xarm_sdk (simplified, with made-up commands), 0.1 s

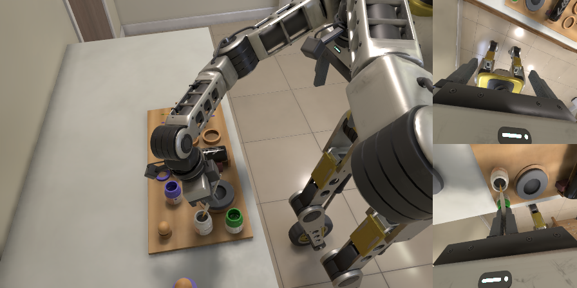R 460 13 138, -29 5 -96, -15 -99 0, 7. L 214 28 371, 0 0 -100, 0 -100 0, 110. Base. Camera 535 413 763, -16 -66 -74, -96 29 -5
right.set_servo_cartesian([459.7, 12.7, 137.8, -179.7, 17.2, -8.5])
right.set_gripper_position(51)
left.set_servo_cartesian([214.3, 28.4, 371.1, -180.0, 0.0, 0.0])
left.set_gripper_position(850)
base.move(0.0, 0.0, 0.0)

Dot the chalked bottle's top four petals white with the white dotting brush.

right.set_servo_cartesian([465.4, 11.9, 118.8, -179.7, 17.0, -8.5])
right.set_gripper_position(0)
left.set_servo_cartesian([214.5, 28.7, 371.1, -180.0, 0.0, 0.0])
base.move(0.1, -0.1, 0.0)
